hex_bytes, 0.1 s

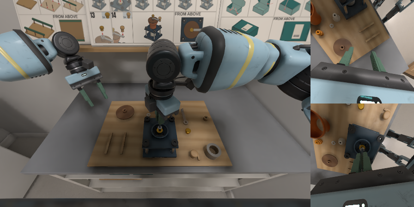R 17 314 229, 0 100 0, 50 0 -87, 7. L -237 319 334, 31 90 -31, -70 0 -71, 52. Base. Head 0 46. Camera 1349, 0 72 70, 100 0 0

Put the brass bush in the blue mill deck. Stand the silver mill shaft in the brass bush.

7FD7FE825800800800FFF800800800800800800878800800800800800
